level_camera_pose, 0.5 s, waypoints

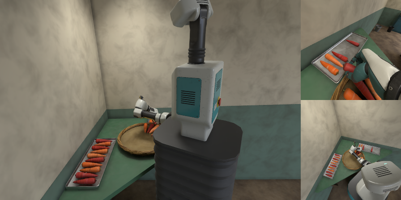R -8 613 1268, -9 88 46, 98 -1 20, 14, tips 15 27 124, 15 66 125, 6 45 63, -10 42 56, -22 42 51. Base. Camera 717, -2 34 94, 100 5 0
R498653567491588546598499520014t500500500i500500500m500500500r500500500l500500500 B500500500

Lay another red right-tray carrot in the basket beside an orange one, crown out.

R473655555487588545596500529000t501519494i503481494
